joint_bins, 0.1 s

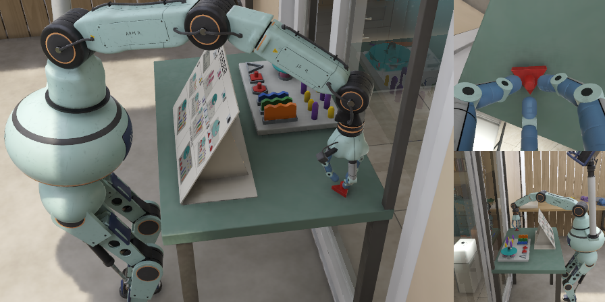R joints 26 64 47 4 63 -119, 600 -298 42, 0 0 -100, -3 100 0, 21, tips 0 -19 146, 16 10 147, -16 9 147. Torso joints 284. Base. Camera 219 -1295 978, 7 77 -63, 99 -12 -3

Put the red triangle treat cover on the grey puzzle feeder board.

128 129 128 128 127 128 21 128 130 128 126 127 128 130 127 128 128 128 128 128
